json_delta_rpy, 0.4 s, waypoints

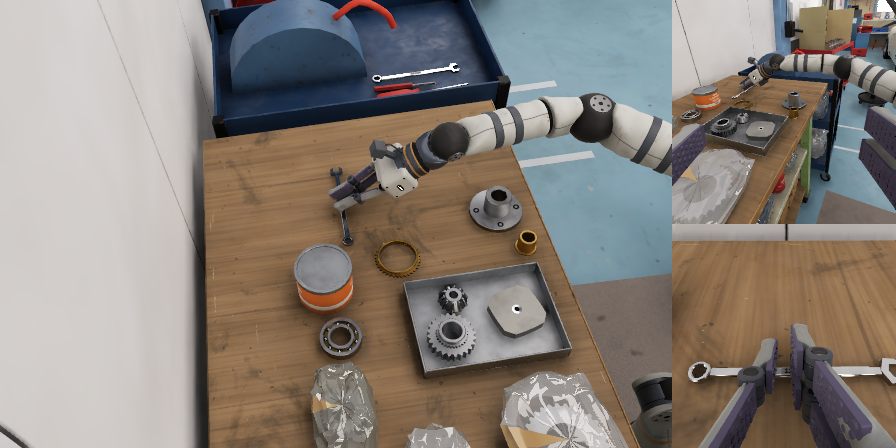R 746 -389 885, 85 -2 -53, -2 -100 0, 11. L 291 158 1081, 39 -91 -13, -92 -38 -4, 120. Camera 814 398 1840, -4 -61 -79, -99 14 -6

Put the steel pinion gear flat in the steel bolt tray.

{"right": {"position": {"x": 21.0, "y": 18.6, "z": -2.0}, "rotation": {"roll": 0.0, "pitch": -0.1, "yaw": -0.2}}, "left": {"position": {"x": 0.4, "y": -0.1, "z": 0.0}, "rotation": {"roll": -0.1, "pitch": 0.0, "yaw": -0.1}}}
